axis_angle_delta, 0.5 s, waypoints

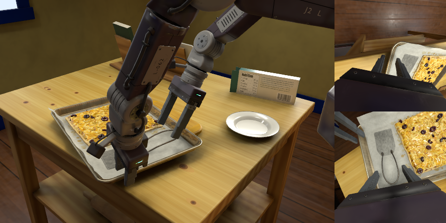R 554 117 74, 18 44 -88, 93 -37 0, 78. L 521 324 49, 32 -18 -93, 90 -26 36, 38. Camera 60 715 535, 57 -68 -47, -76 -64 1

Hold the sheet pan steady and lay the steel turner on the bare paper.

right position: -0.8 -1.2 8.6; rotation: 0.71 0.10 0.70 0.6
left position: -1.9 1.0 9.2; rotation: -0.55 -0.21 0.81 0.3
